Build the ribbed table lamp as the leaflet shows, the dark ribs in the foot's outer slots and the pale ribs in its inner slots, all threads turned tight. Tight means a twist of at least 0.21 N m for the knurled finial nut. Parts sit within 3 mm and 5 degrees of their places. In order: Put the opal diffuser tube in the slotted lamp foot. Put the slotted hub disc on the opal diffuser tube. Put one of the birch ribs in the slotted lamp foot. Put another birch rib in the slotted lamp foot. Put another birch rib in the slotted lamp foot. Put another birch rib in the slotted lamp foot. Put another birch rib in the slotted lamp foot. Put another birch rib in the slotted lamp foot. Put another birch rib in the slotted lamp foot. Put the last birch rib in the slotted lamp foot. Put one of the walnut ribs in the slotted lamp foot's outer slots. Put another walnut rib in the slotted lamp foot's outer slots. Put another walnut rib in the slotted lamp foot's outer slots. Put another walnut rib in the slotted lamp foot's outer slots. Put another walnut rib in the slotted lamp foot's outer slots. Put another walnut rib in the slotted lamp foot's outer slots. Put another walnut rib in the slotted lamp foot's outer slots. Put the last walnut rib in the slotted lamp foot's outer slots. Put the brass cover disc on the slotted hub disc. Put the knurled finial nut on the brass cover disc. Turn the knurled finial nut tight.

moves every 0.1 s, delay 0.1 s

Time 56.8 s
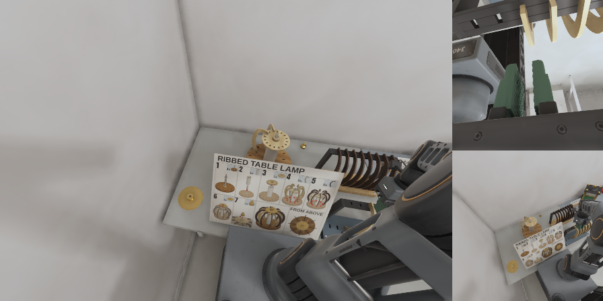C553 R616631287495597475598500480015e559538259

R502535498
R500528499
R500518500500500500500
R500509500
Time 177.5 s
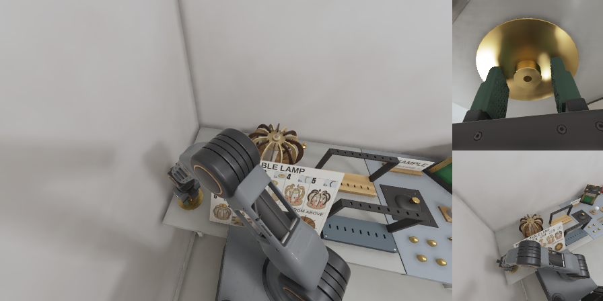C553 R461684325499600501565500576050e500567291

R500500500
hold
R500500500500500500492
hold
hold
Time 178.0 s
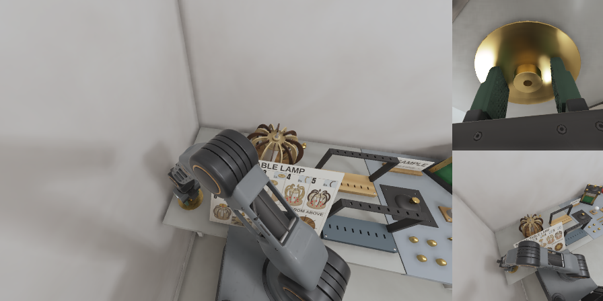C553 R461684325499600501565500576050e500567291

hold
R500500500500500500492
hold
R500500500500500500492
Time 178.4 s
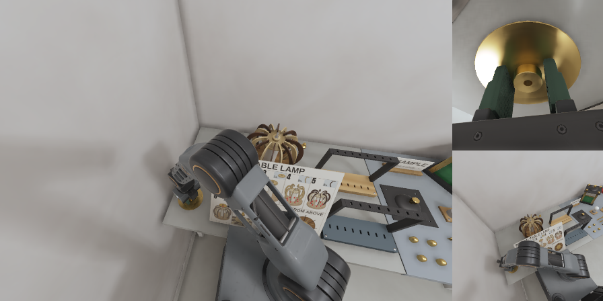C553 R461684325499600501565500576036e500567291

hold
R500500500500500500492
hold
R501499500500500500492
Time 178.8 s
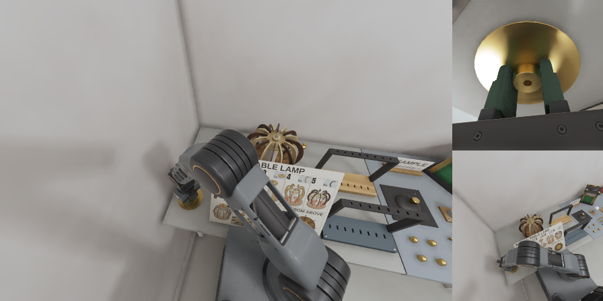C553 R461684325499600501565500576029e500567291

R501494500
R500486501
R502474505
R505462510500501500500
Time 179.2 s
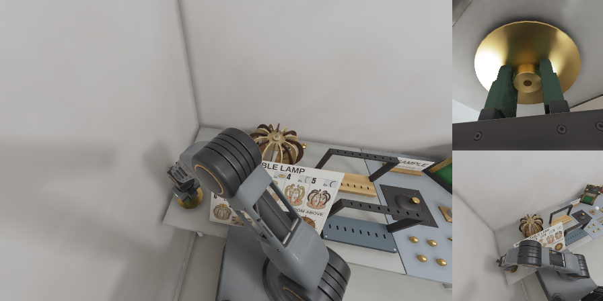C553 R462678326499600501565500576028e503563290

R509454518500503500500
R513450526500504500500
R517450531499504500500
R519451532500504500500
